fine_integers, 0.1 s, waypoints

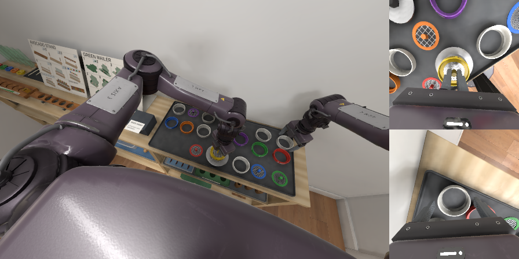R 597 -332 37, 0 0 -100, -87 -49 0, 95. L 402 -2 70, 0 0 -100, -71 -71 0, 12. Base. Camera 122 23 667, 50 19 -84, 35 -94 0
59750,-33228,3738,-27125,15827,70,9500,40195,-169,7003,-29018,11993,76,1175,0,0,0

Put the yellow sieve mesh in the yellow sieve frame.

59758,-33310,2704,-27101,15881,65,9500,40222,-160,6888,-29084,11983,45,831,41,16,0
